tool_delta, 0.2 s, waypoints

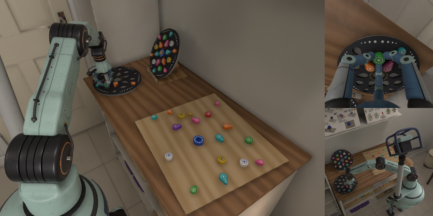R -338 682 997, -1 100 1, -51 -1 86, 23, tips 0 -19 145, 17 10 145, -17 10 145. Base. Camera 721, -3 66 75, 100 5 0

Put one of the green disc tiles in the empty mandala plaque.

R501500506500500500485t500527484i466480472m535480472 B500500500
